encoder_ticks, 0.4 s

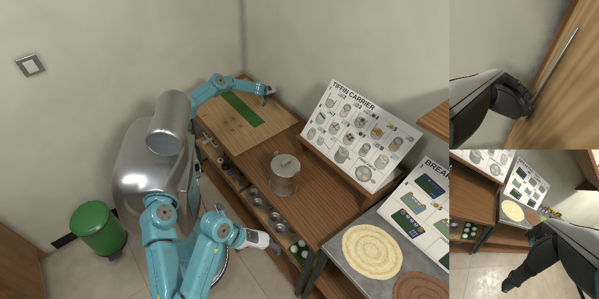R joints 63 74 -15 140 80 -102 53, 400 -314 1052, 0 0 -100, 100 0 0, 96, tips 15 -12 123, 21 106 124, 4 106 125. L joints 87 66 -114 46 52 -30 47, 504 764 778, -16 44 -88, -84 -53 -11, 9, tips 15 -36 125, 24 -63 126, 7 -57 125. Torso joints 228. Base. Camera 389 -669 1947, -9 65 -75, 100 4 -9
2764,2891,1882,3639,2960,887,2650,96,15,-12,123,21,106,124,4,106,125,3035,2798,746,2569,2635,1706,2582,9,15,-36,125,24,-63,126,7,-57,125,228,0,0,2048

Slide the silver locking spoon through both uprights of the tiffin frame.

2770,2886,1878,3639,2959,882,2651,96,15,-12,123,21,106,124,4,106,125,3030,2794,744,2563,2646,1709,2573,1,15,-37,124,24,-53,125,7,-55,126,227,0,0,2048
